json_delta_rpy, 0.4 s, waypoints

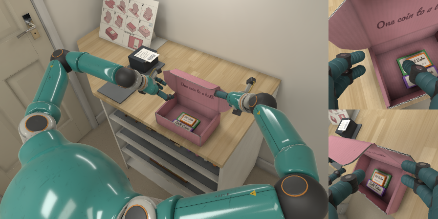R 595 -146 216, 41 68 -61, 45 -73 -51, 52, tips 0 -35 146, 12 34 146, -12 34 146. L 554 100 159, 67 -16 -73, -35 -93 -12, 53, tips 0 37 145, 12 -34 147, -12 -34 146. Base. Camera -26 -443 913, 48 47 -74, 62 -78 -10

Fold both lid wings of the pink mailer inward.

{"right": {"position": {"x": 4.3, "y": -11.9, "z": -12.0}, "rotation": {"roll": -21.9, "pitch": -16.2, "yaw": 3.7}, "grip": 0.40, "thumb": {"thumb_x": 0.0, "thumb_y": 0.7, "thumb_z": -0.9}, "index": {"index_x": 0.0, "index_y": 0.3, "index_z": 0.0}, "middle": {"middle_x": 0.0, "middle_y": 0.3, "middle_z": 0.0}}, "left": {"position": {"x": 16.5, "y": 51.5, "z": 30.0}, "rotation": {"roll": 2.3, "pitch": -5.8, "yaw": -7.6}, "grip": 0.43, "thumb": {"thumb_x": 0.0, "thumb_y": -1.1, "thumb_z": 0.1}, "index": {"index_x": 0.0, "index_y": 0.3, "index_z": -0.1}, "middle": {"middle_x": 0.0, "middle_y": 0.3, "middle_z": -0.1}}, "base": {"forward": -0.1, "left": -0.3, "turn_left": 0.0}}
